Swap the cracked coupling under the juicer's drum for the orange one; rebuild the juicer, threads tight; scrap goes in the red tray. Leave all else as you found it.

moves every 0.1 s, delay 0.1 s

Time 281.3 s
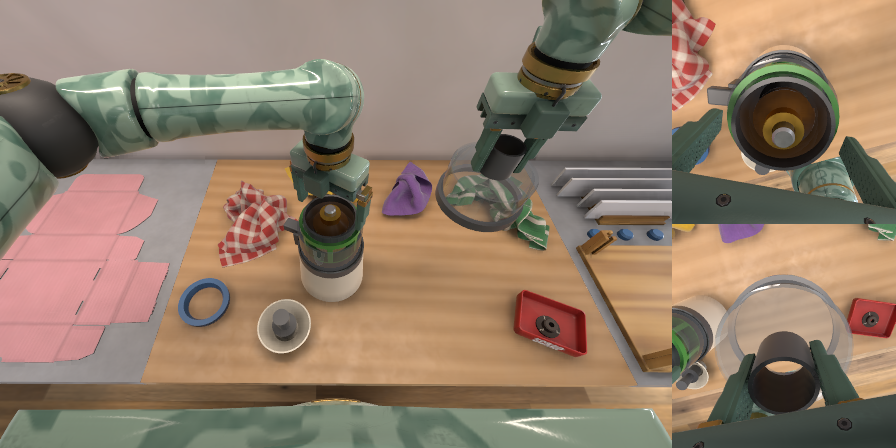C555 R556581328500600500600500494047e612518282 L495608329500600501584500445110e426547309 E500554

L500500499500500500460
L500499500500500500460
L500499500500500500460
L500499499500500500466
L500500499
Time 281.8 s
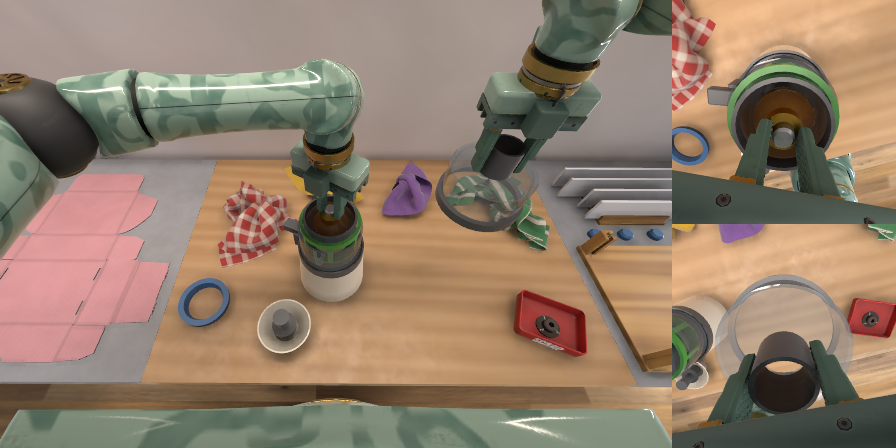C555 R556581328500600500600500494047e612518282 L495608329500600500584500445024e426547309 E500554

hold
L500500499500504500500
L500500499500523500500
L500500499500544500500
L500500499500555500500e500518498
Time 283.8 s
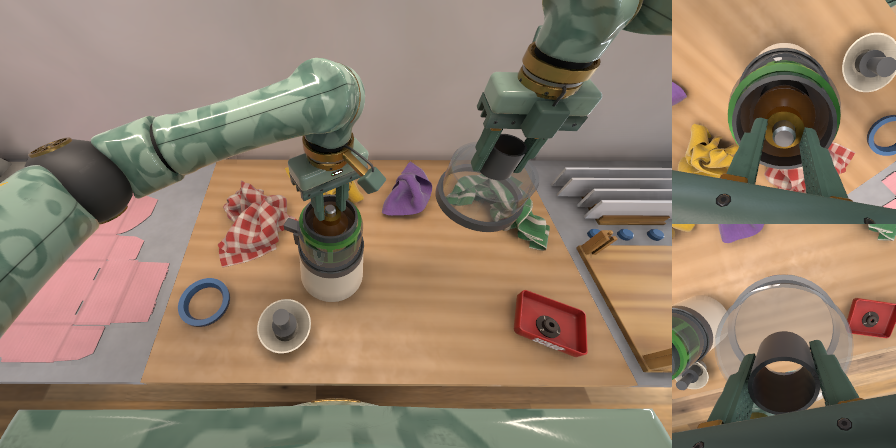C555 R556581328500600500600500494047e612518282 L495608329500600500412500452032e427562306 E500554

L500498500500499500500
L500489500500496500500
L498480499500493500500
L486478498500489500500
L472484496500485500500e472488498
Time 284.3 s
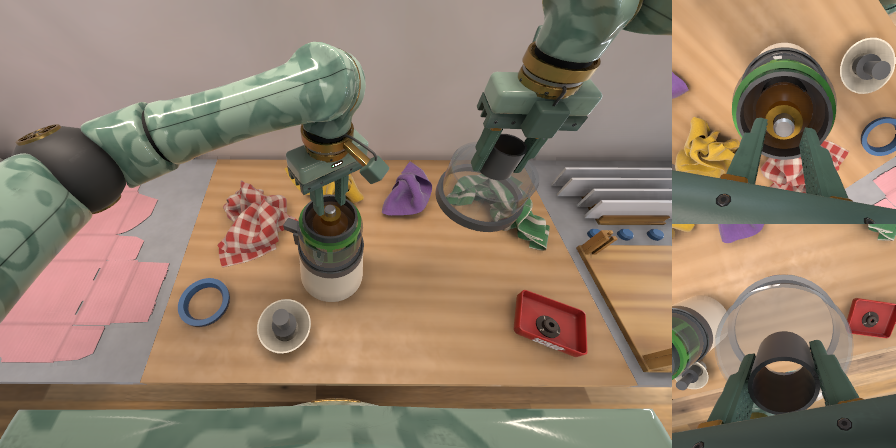C555 R556581328500600500600500494047e612518281 L494602329500600500416500446032e426559307 E500554

L459497495500483500500e462498492
L454509495500482500497
L453519495500482500497
L456525494499482500500
L458529494499482500500
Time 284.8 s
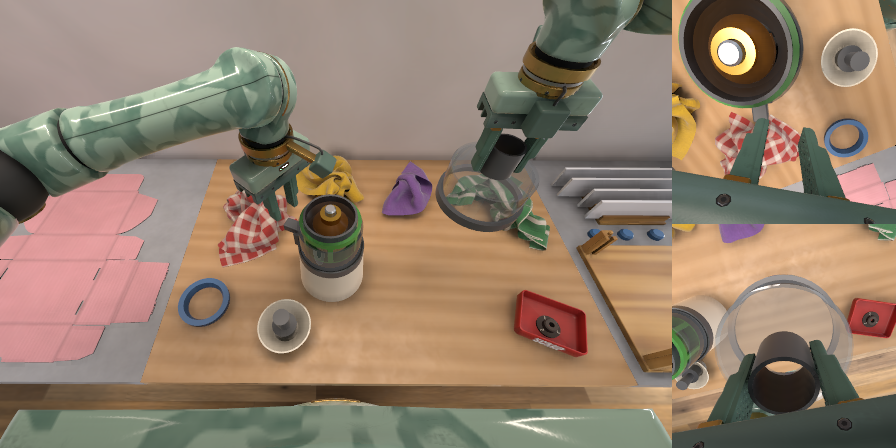C555 R556580328500600500600500494047e612518281 L475604327500600501434501425029e408558302 E500554

L458532495500482500500
L460535495500482500500
L462537496500482500500
L463539496500482500500
L464539496500483501500
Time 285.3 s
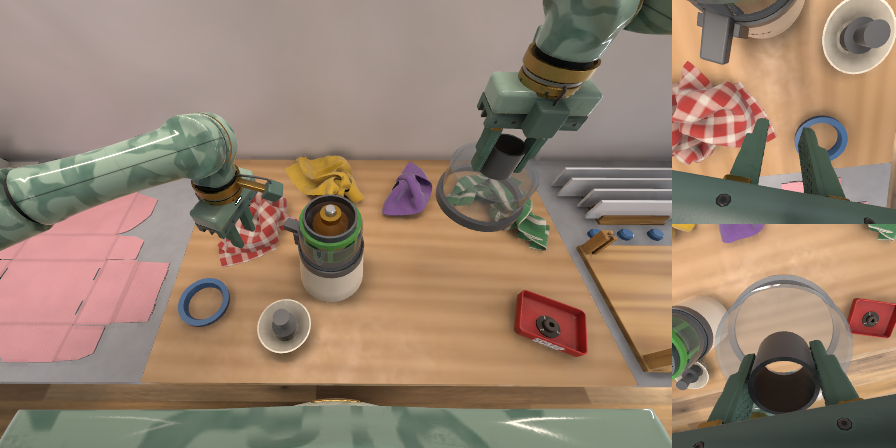C555 R556580328500600500600500494047e612518281 L454621325501600500462500408029e391567289 E500554

L465540495500483501500
L465540495500482500497e486516474
L465539496500483500500
L465540496501483500500
L466539496501483500500
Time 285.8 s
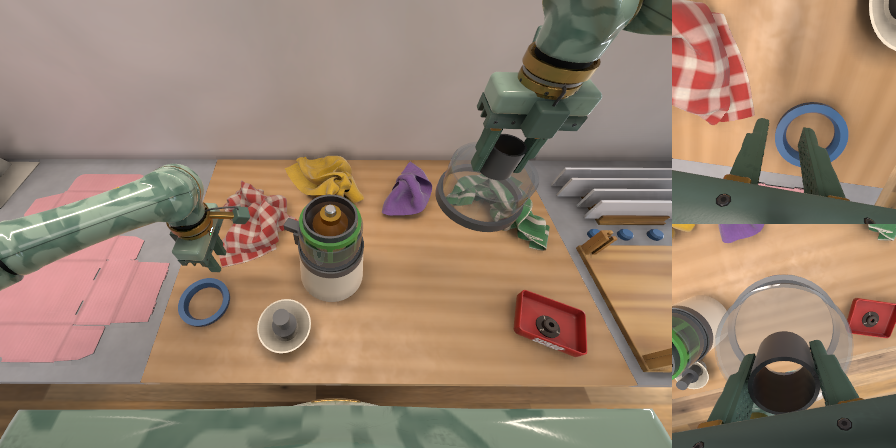C555 R556581328500600501600500494047e612518282 L434644323501600499496499400029e382574276 E500554

L468536496500484500500
L475528497500488500500
L483519498501492500500
L491510498501495501500
hold
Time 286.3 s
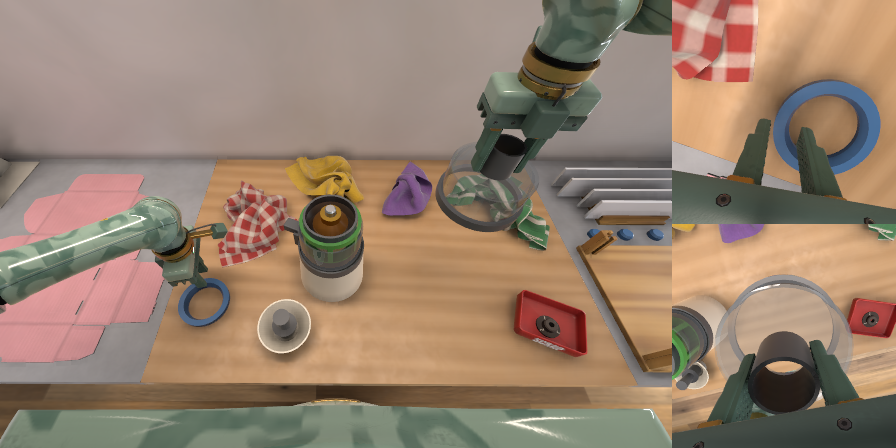C555 R556581328500600500600500494047e612518282 L421660322501600500518500402026e379578269 E500554

L501500499500500500500
L501499500
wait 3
L501499500
hold
L501499500
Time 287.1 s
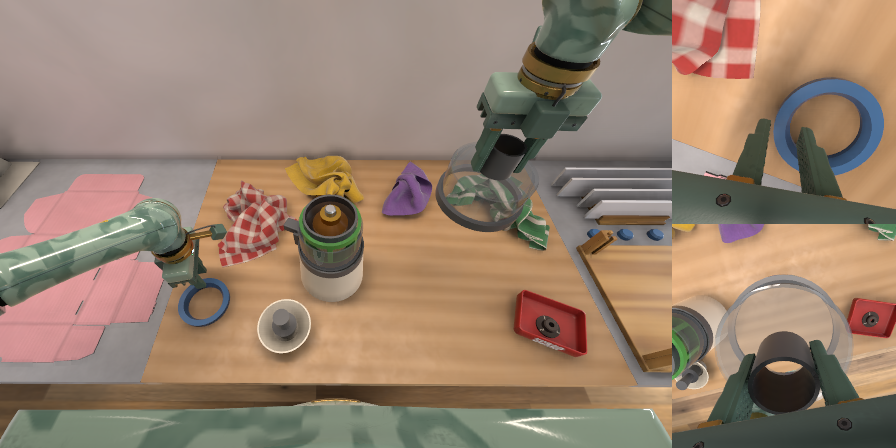C555 R556581328500600500600500494047e612518282 L421660322500600500519500402026e379578269 E500554

hold
hold
hold
L499508499
L499517499
L499520499
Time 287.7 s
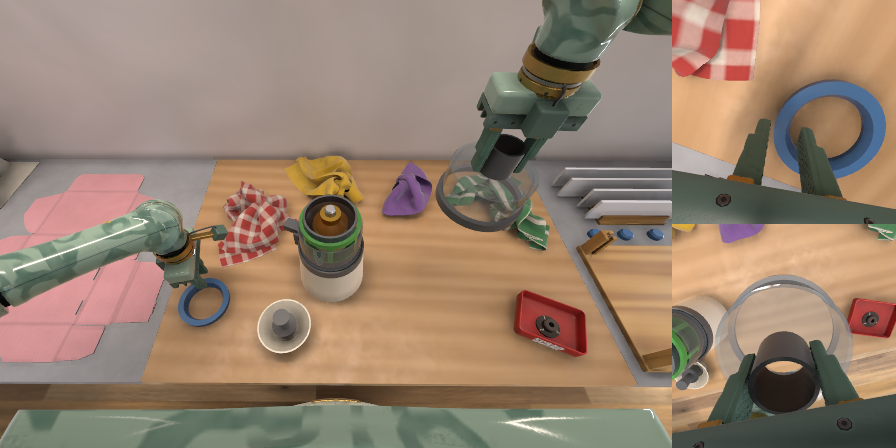C555 R556581328500600500600500494047e612518282 L421661322500600500519500402026e379579269 E500554

L500518500
L500511500
hold
hold
hold
L500499499500500500474
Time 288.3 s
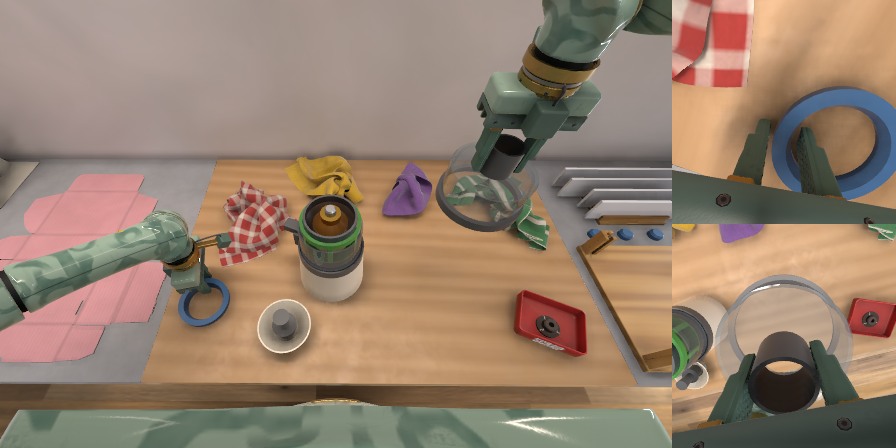C555 R556581328500600500600500494047e612518282 L421668322500600500519500402026e382582269 E500554

hold
hold
L500500500
L500494500
L501483500
L506469501500498500500
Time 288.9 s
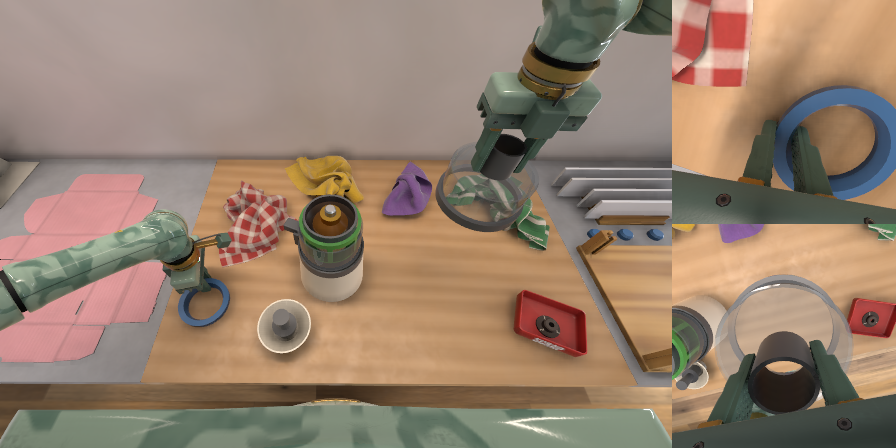C555 R556581328500600500600500494047e612518282 L421668322500600500519500402016e382582269 E500554

L514457503500494500500
L523452505500490500500
L529452506500488500500
L533452507499487500500
L533453507499487500500
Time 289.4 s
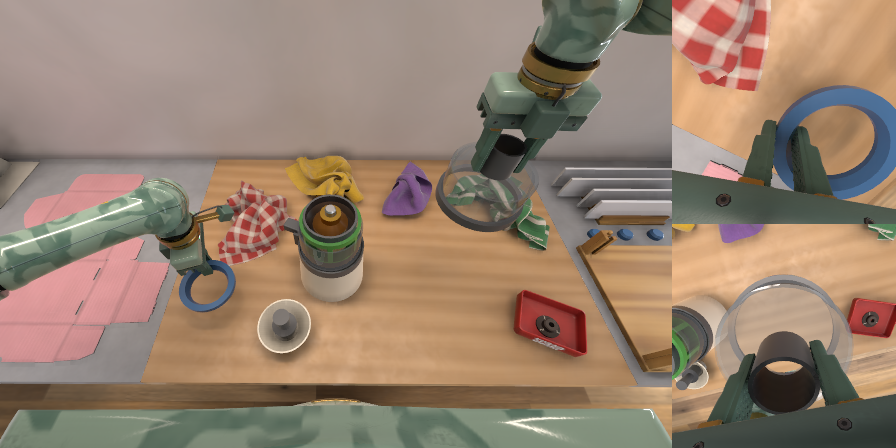C555 R556581328500600500600500494047e612518282 L428649323500600501529501404016e380575273 E500554

L534452507500487500500
L533453507500487499500
L533453507500487499500
L533453507499487500500
L533453506499487500500
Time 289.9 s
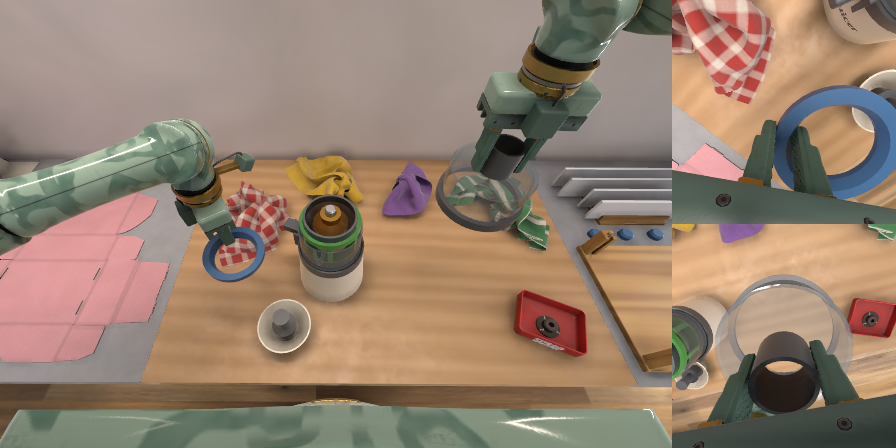C555 R556581328500600500600500494047e612518282 L445625327500600501550500414016e387567286 E500554

L533452506500487500500
L536456507500486499500
L541463509500485499500
L546477510500485500500
L550494510500486500500
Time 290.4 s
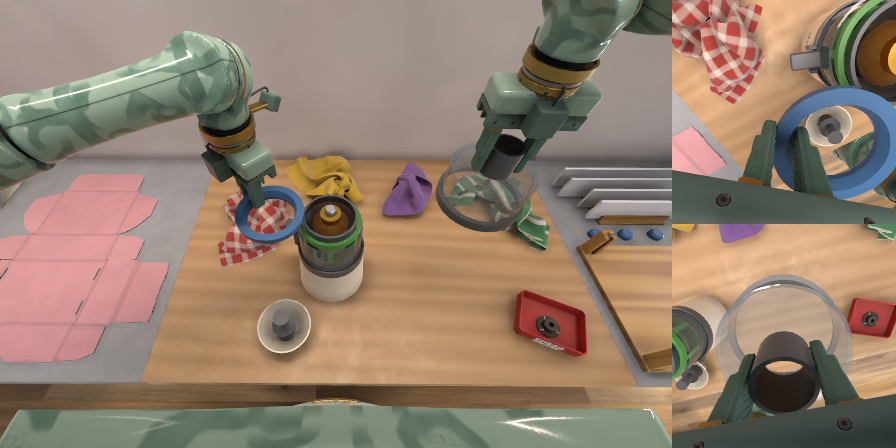C555 R556581328500600500600500494047e612518282 L465600331500600500572500430016e400551300 E500554

L545505509500489499500
L535508507501492499500
L520506504501495499500
L508503502
L501501500
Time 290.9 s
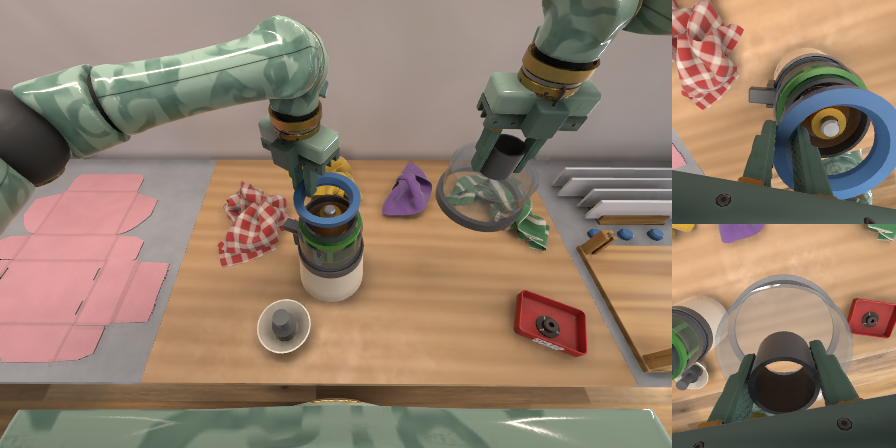C555 R556581328500600500600500494047e612518281 L485600335499600500583501445016e418549307 E500554

hold
hold
hold
L500507499e501509499
L500515500
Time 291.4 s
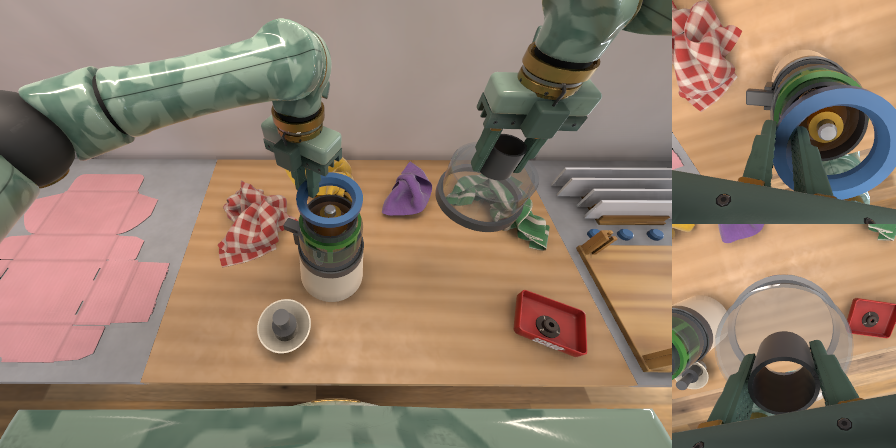C555 R556581328500600500600500494047e612518282 L485600335500600501583500445016e418549307 E500554

L500521500
L500521500
L500517499
L500511499
L500504499
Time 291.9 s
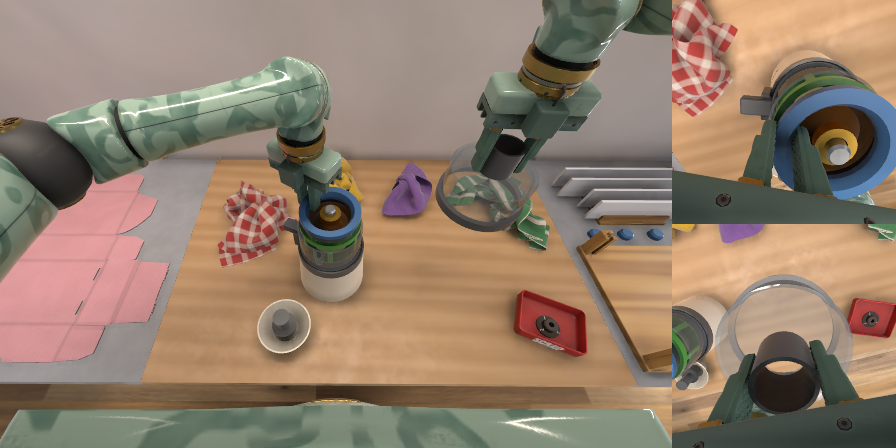C555 R556581328500600500600500494047e612518281 L485610335500600501583500445016e419556306 E500554

hold
hold
L499500499500500501510
hold
hold
hold
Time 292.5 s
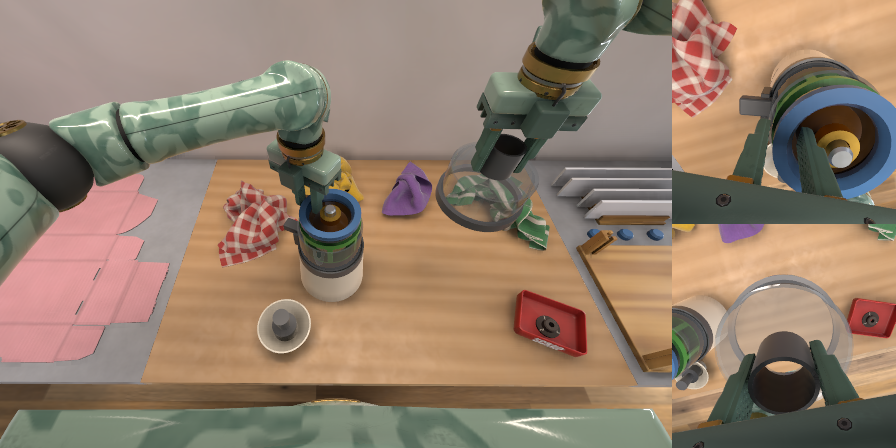C555 R556581328500600500600500494047e612518282 L485611335500600500583500445026e419557306 E500554

R494499499 L500493500500499500500
R483499500500498500500 L500482499500497500500
R468499500500497500500 L497472495500494498500
R455499501500496500500 L490469486498492496500
R446500501500495500500 L481478476496490492497
